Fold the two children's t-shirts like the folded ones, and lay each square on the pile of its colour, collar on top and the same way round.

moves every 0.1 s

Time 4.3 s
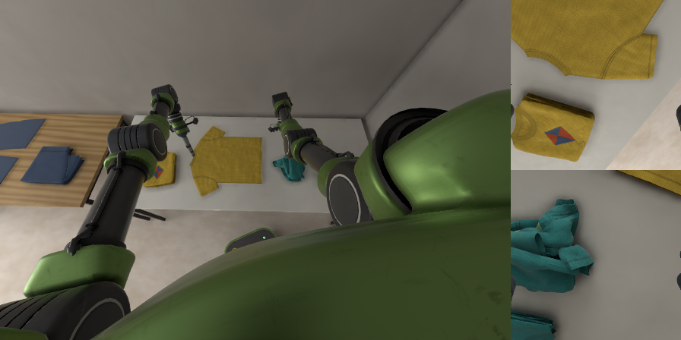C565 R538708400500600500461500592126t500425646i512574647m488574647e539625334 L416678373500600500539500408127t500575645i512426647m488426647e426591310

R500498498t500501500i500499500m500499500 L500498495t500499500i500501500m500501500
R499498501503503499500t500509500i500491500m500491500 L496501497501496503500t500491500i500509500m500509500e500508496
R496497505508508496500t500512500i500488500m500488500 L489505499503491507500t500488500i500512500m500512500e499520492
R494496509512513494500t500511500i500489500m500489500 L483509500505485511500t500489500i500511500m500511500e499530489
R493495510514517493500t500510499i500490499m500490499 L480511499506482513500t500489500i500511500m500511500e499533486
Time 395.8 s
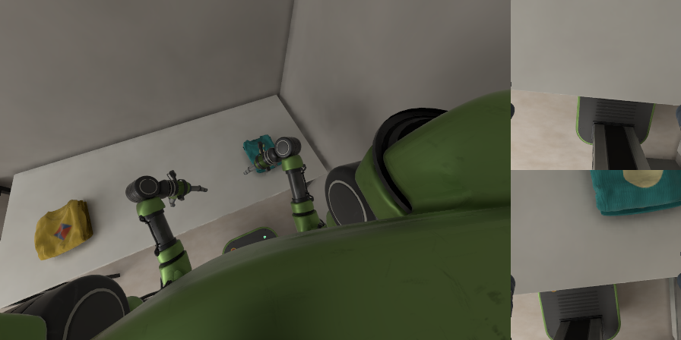C564 R506681339490597522594502535126t500424646i512574647m488574647e549653253 L426682305496600508592500539127t500575645i512426647m488426647e446654219

done
